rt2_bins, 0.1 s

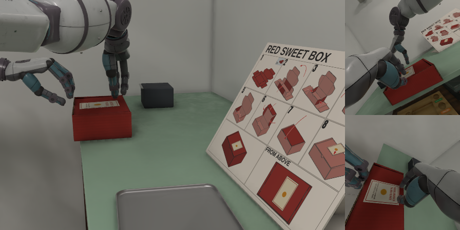R 729 172 114, 1 0 -100, 32 95 0, 28, tips 21 34 153, 30 83 155, 6 83 154. L 577 177 102, 65 -3 -76, -76 4 -65, 9, tips 22 -43 153, 30 -73 155, 6 -72 155. Base. Camera 616 -917 318, 25 94 -25, 97 -25 0

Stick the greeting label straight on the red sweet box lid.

0 128 128 128 128 128 128 192 128 128 128 128 128 128 128 128 128 127 128 119 128 126 129 255 128 127 128 128 130 128 128 130 128 128 128 128
